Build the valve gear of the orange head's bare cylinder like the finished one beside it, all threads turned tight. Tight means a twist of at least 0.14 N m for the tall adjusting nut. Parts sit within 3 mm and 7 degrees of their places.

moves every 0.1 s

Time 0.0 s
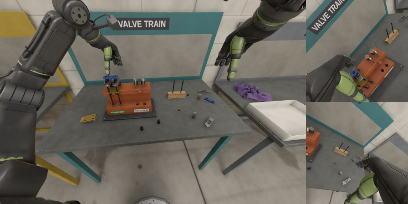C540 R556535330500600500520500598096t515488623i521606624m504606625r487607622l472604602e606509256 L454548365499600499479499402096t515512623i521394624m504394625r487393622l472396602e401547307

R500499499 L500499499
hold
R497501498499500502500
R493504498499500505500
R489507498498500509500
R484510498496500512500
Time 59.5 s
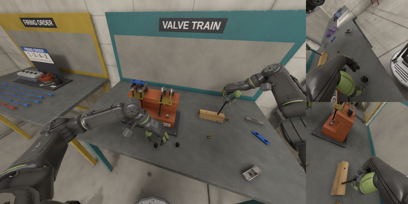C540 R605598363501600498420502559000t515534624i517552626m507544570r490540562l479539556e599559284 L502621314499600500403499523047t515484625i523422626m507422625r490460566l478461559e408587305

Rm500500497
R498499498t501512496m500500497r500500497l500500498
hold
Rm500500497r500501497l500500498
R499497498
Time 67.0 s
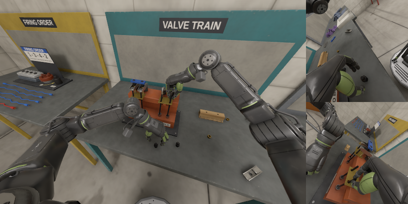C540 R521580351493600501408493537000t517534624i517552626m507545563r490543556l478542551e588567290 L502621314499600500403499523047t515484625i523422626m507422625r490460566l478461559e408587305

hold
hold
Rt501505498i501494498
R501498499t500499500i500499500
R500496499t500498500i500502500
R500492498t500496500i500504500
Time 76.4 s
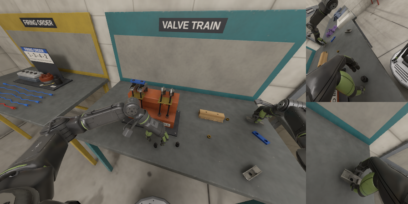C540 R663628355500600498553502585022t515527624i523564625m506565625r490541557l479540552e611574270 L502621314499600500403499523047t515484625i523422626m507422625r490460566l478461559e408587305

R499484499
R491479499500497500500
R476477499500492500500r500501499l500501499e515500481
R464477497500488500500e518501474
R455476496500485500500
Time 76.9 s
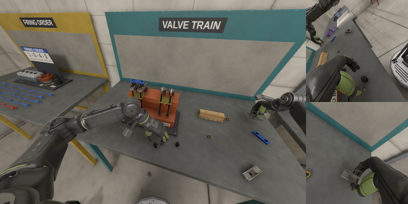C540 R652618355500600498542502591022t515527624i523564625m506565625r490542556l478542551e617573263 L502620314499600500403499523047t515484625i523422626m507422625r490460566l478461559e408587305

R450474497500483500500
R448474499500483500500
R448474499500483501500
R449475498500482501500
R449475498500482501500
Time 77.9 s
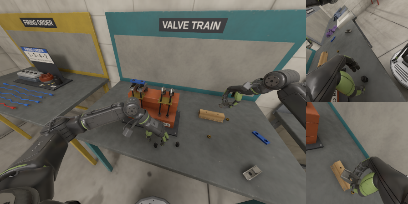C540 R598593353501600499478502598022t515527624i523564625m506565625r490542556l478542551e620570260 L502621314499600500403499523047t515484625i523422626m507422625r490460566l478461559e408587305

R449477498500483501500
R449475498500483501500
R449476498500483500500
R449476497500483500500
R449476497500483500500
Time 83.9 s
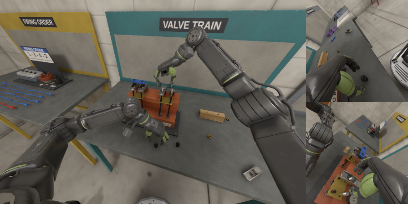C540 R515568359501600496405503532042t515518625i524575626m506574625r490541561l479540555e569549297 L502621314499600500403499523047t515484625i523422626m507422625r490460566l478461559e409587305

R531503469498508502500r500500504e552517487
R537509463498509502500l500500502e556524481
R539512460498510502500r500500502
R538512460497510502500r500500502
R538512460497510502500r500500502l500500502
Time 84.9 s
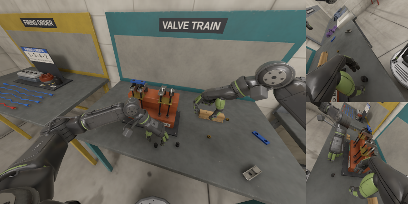C540 R553581319492599489424501565041t515519625i524575626m506575625r490540566l479539560e618568263 L502621314499600500403499523047t515484625i523422626m507422625r490460566l478461559e408587305

R538516465497510502500e530502443
R539518466497510502500
R538520468497510501500
R539522470498510501500
R539524473498510502500
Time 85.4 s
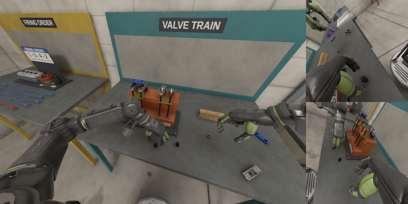C540 R575592302486598487438501578041t515519625i524575626m506575625r490540566l479539560e631566230 L502620314499600500403499523047t515484625i523422626m507422625r490460566l478461559e408587306

R540526475498510502500
R541527477498510502500
R540528478498510502500
R541530478499510502500
R540530478499510501500
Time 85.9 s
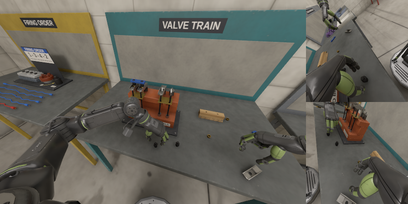C540 R597608290478597488454501589041t515519625i524575626m506575625r490540566l479539560e630551203 L502621314499600500403499523047t515484625i523422626m507422625r490460566l478461559e408587306

R537530480498510501500
R531530482498508501500
R518528488499505501500
R505522495
R499511499
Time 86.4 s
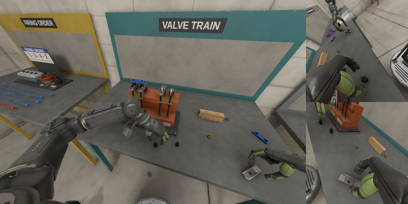C540 R607622284475596488463502593041t515519625i524575626m506575625r490540566l479539560e628546199 L502621315499600500403499523047t515484625i523422626m507422625r490460566l478461559e408587306

hold
R499499500
hold
R498500499
R496505498
R495510497
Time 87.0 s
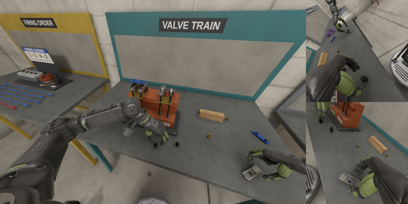C540 R607624283475596488463502593041t515519625i524575626m506575625r490540566l479539560e628547199 L502621314499600500403499523047t515484625i523422626m507422625r490460566l478461559e408587306

R496513497
R498513499
R499510499
R499506499
hold
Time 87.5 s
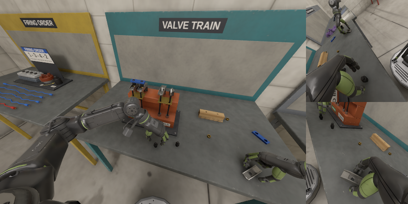C540 R606630283475596488463502593041t515519625i524575626m506575625r490540566l479539560e629549200 L502621314499600500403499523047t515484625i523422626m507422625r490460566l478461559e408587306

hold
hold
hold
R499499500
R498499501
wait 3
Rt500506500i500494500m500495500
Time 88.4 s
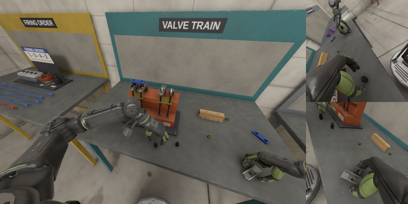C540 R606630283475596488463502593041t515519625i524575626m506575625r490540566l479539560e629549201 L502621314499600500403499523047t515484625i523422626m507422625r490460566l478461559e408587306

hold
Rt500506500i500494500
Rt500505500i500494500m500495500
Rt500505500i500494500m500495500
Rt500505500i500494500
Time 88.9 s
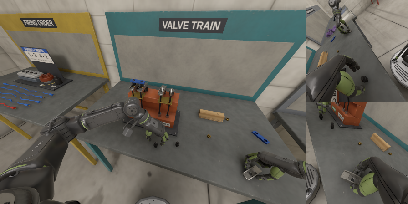C540 R606630283475596488463502593025t515526625i524566626m506567625r490540566l479539560e629549201 L502621314499600500403499523047t515484625i523422626m507422625r490460566l478461559e408587306

Rt500501500i499498500m500495500
Rt500503499i499497499m500499500
Rt501508498i499496499m500498499r500501499l500500499
Rt501513496i499494498m500497498r500500497l500500497
Rt501514496i499493498m500495498l501500497
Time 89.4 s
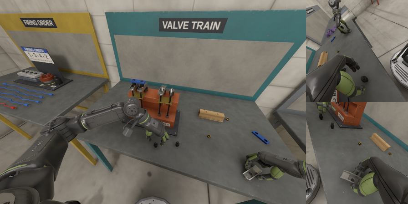C540 R606630283475596488463502593023t515527625i524565626m506566625r490540565l479539559e629549201 L502621314499600500403499523047t515484625i523422626m507422625r490460566l478461559e408587306

Rr500500497
Rr500500497l501501497
Rr500500497
Rt502512497r500500497
R499497499r500500497l500500498
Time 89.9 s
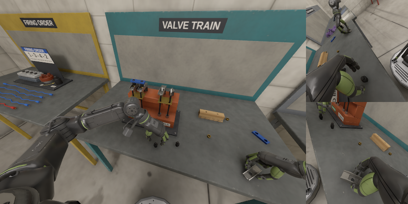C540 R606630283475596488463502593022t515528624i524565626m506566625r491540560l479540555e629549201 L502621314499600500403499523047t515484625i523422626m507422625r490460566l478461559e408587306

R499495499
R499490500r500501498l500500498
R499485500
R493479505500499499500
R482475514500495500500r499501499l500501499
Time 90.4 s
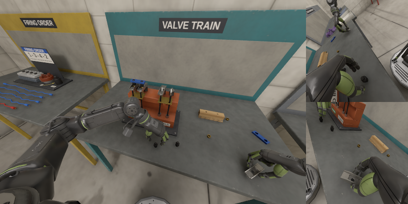C540 R605624284476596488462502593022t515528624i524565626m506565625r491541558l479540552e629548200 L502621314499600500403499523047t515484625i523422626m507422625r490460566l478461559e408587306

R472473524500492500500
R467472529500490500500
R464472531500490500500r500501499l500501499
R464471531501490501500
R464471531501490501500e500529548
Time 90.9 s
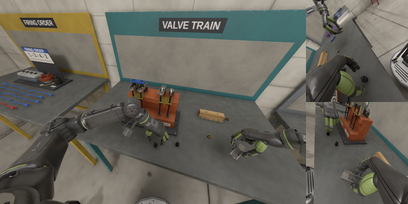C540 R589610299478596484447502585022t515528624i524565626m506565625r490542556l478541551e631562215 L502621314499600500403499523047t515484625i523422626m507422625r490460566l478461559e408587306

R464471530500490500500e497523551
R463472530500490500500
R463472530501489500500
R464472531501489500500
R463472531500490501500
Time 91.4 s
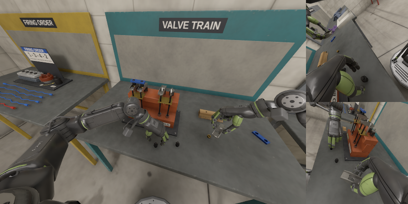C540 R570595316482596481431502572022t515528624i524565626m506565625r490542556l478542551e626571245 L502621314499600500403499523047t515484625i523422626m507422625r490460566l478461559e408587306

R463472530500490501500
R463472530501490500500
R463472530501489500500
R464472530500489500500
R464472530500490500500
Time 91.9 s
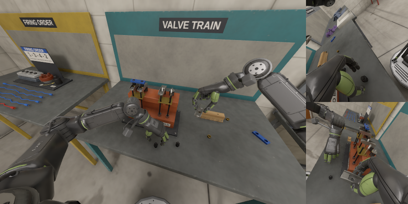C540 R551581333486596477418502557022t515528624i524565626m506565625r490542556l478542551e610567273 L502621314499600500403499523047t515484625i523422626m507422625r490460566l478461559e408587305

R463472530501490500500e459475540
R463473530501490500500
R464473530501490500500
R467476528501490500500
R473479522501492500500
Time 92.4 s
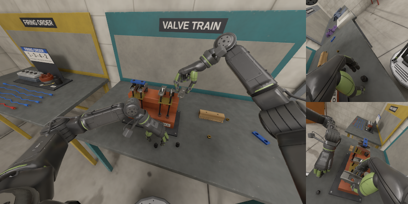C540 R532568350490596475408501540022t515528624i524565626m506565625r490542556l478542551e585553292 L502621314499600500403499523047t515484625i523422626m507422625r490460566l478461559e408587305

R478483518500494500500
R481487516500495500500
R484496513501496500500
R489504509501497499500
R496508504
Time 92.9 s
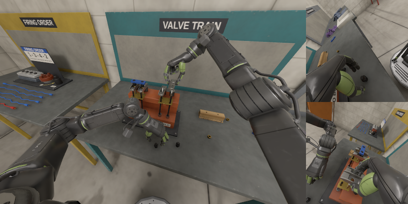C540 R522563359493596474405502531022t515528624i524565626m506565625r490542556l478542551e561540297 L502621314499600500403499523047t515484625i523422626m507422625r490460566l478461559e409587305

R500508499
hold
hold
hold
hold
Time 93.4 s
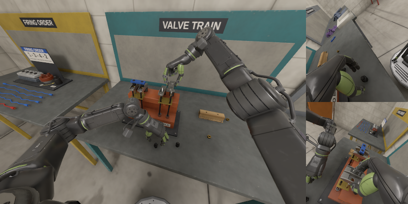C540 R522566359493596474405502531022t515528624i524565626m506565625r490542556l478542551e562542297 L502621314499600500403499523047t515484625i523422626m507422625r490460566l478461559e408587305

R500499497
hold
R502501497499499501500
R504503497499498501500e493495499
R503503497e497496499
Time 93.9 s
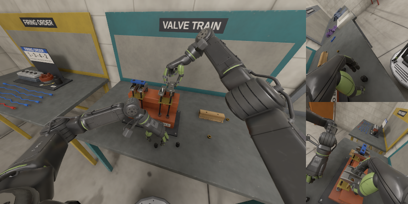C540 R522566359493596473404501529022t515528624i524565626m506565625r490542556l478542551e561541297 L502621314499600500403499523047t515484625i523422626m507422625r490460566l478461559e408587305

R503501497t501511497m500494497r500501499e500499501
R501501497
R501502497
R501503497
R501504497e504501500
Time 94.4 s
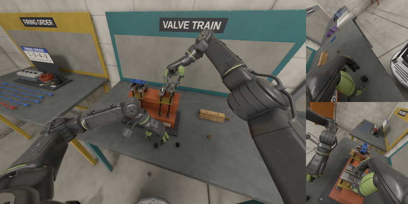C540 R523568359493596473404501529022t515527624i524564626m506565624r490543556l478542551e562542297 L502621314499600500403499523047t515484625i523422626m507422625r490460566l478461559e409587305

R501504497e503500501
hold
hold
hold
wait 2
R502499496
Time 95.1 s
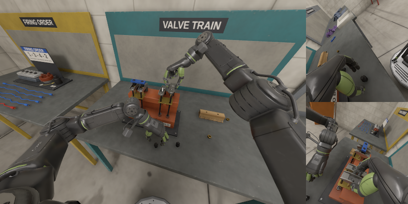C540 R523569359493596473404501529022t515527624i524564626m506565624r490543556l478542551e564542297 L502621314499600500403499523047t515484625i523422626m507422625r490460566l478461559e409587305

R502499495
hold
hold
R501503497499500500500
R502507497498500500500
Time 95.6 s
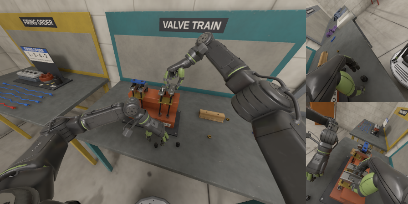C540 R523570358493596472404502529022t514528624i524564626m506565624r490543556l478542551e566543297 L502621314499600500403499523047t515484625i523422626m507422625r490460566l478461559e409587305

R502508497
R501507497
R502506497
R502505497
hold
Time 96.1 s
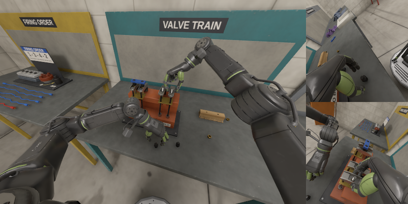C540 R523574358493596472404502529022t514528624i524564626m506565624r490543556l478542551e567546297 L502621314499600500403499523047t515484625i523422626m507422625r490460566l478461559e409587305

hold
Ri500493498m499495499
hold
Rt502510498i500494498m500496499
R501500497t501504499i499498499m500498499
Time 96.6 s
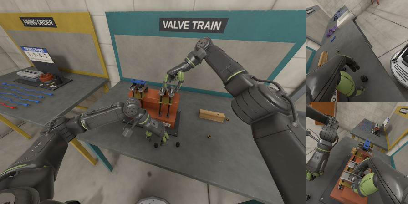C540 R523574358493596472404502529022t514528624i525564625m506565625r490543556l478542551e567546297 L502621314499600500403499523047t515484625i523422626m507422625r490460566l478461559e409587305

R501499497t500499500i499501500m501500500
R501497497t500497500i499503500m500503500
R501493497t500496500i500504500m500504500
R500487497i500503500
R499482497i500504500m500501500r500499502l500499501
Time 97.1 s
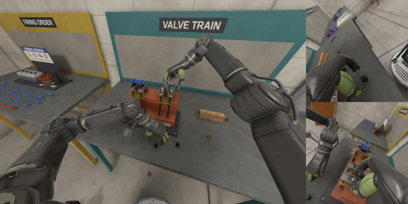C540 R523570358493596471404502529031t514524624i524569625m506569624r490543556l478542551e566544297 L502621314499600500403499523047t515484625i523422626m507422625r490460566l478461559e408587305

R500484498i500502500r500498506l501497503
R500488498m500501501r500499504l500498505
R501493497t501500500r500497504
R501497497r500499505l500500502
Rl500501503
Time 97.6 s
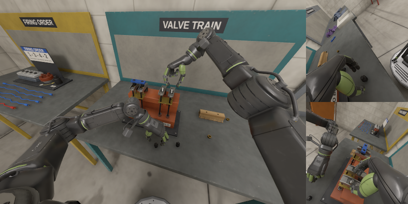C540 R523566358493596471404502529032t515523624i524571625m506570625r490540563l478539556e562540297 L502621314499600500403499523047t515484625i523422626m507422625r490460566l478461559e409587305

hold
Rl501500501
Rt500497501i500503501m500498499l501499500
Rt500488502i498514502m499486490
Rt500476501i495526501m499476472r500500501l500499501
Rt500470498i495528498m500478461l500500502
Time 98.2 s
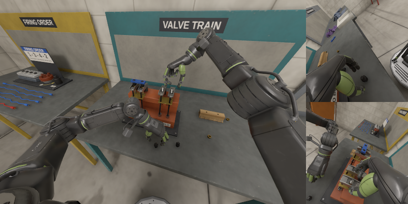C540 R523566358493596471404502529043t515512626i522584628m505556614r490540565l479539558e561540297 L502621314499600500403499523047t515484625i523422626m507422625r490460566l478461559e409587305

Rt500475497i494521496m501487464
Ri495511496
Rm501498491
Rm500500494
Ri500501500
